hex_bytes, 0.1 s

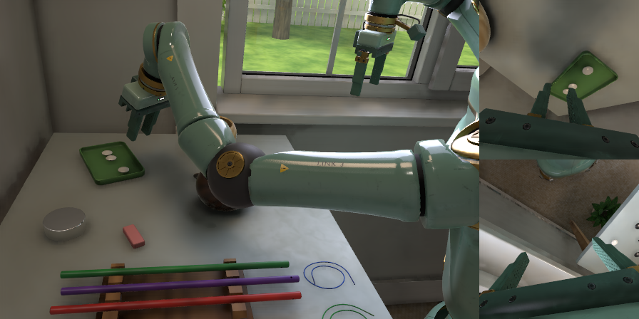R 312 262 889, 0 100 0, -59 0 -81, 110. L -177 362 758, -31 92 23, -59 0 -81, 29. Camera 437, 4 48 88, 100 -8 0

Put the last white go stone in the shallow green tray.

8008008008008008000008B772B78A7FC85C7FBB1C
